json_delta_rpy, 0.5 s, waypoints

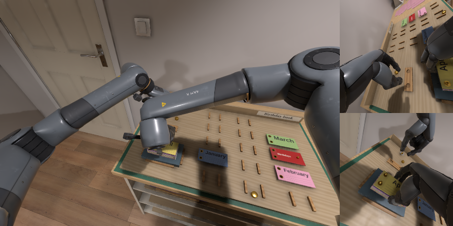R 465 41 70, -2 0 -100, 97 -24 -2, 54, tips 16 12 124, 27 82 125, 6 82 124, -13 42 57. L 603 43 122, 0 0 -100, -28 96 0, 7, tips 17 -29 123, 25 -63 125, 6 -44 75, -13 -40 67. Base. Camera 133 3 557, 73 2 -68, 3 -100 0

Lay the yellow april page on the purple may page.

{"right": {"position": {"x": -0.5, "y": 0.1, "z": -8.5}, "grip": 0.41, "thumb": {"thumb_x": 0.0, "thumb_y": 1.0, "thumb_z": 0.0}, "ring": {"ring_x": 0.0, "ring_y": 0.1, "ring_z": 0.0}}, "left": {"position": {"x": -0.1, "y": 0.0, "z": 0.1}, "thumb": {"thumb_x": 0.0, "thumb_y": 0.6, "thumb_z": 0.0}, "index": {"index_x": 0.3, "index_y": 0.0, "index_z": 0.0}, "middle": {"middle_x": 0.0, "middle_y": -0.5, "middle_z": -0.6}, "ring": {"ring_x": -0.2, "ring_y": -0.3, "ring_z": -0.5}}}
